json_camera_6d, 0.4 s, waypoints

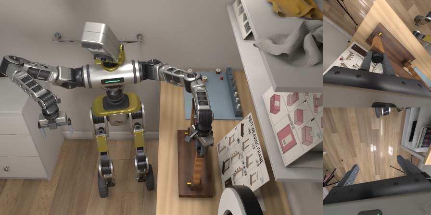R -480 123 1491, 0 73 68, 99 -12 12, 110. L 173 190 1435, 0 73 68, -45 -61 65, 29. Base. Camera 1437, 0 -73 -68
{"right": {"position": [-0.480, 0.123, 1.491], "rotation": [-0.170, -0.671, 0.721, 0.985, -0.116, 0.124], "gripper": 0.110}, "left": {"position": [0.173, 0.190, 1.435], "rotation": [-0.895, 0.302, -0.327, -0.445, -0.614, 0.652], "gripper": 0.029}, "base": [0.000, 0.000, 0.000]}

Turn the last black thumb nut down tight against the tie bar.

{"right": {"position": [-0.480, 0.123, 1.491], "rotation": [-0.170, -0.672, 0.721, 0.985, -0.116, 0.125], "gripper": 0.110}, "left": {"position": [0.173, 0.191, 1.435], "rotation": [-0.930, -0.247, 0.273, 0.368, -0.638, 0.676], "gripper": 0.001}, "base": [0.000, 0.000, 0.000]}
